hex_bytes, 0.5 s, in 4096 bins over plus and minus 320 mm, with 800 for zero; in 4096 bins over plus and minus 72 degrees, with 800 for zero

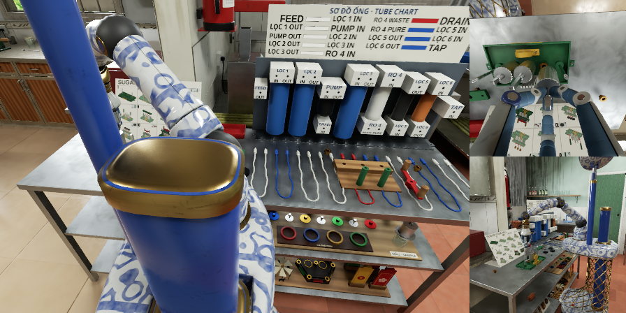R -460 465 808, 0 100 0, -78 0 62, 6, tips 0 -11 145, 9 6 146, -9 5 147. Base. Camera 649, 0 59 80, 100 0 0

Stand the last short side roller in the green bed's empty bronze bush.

8037FF8C0800800800E5C800800800800800800800800800800800800
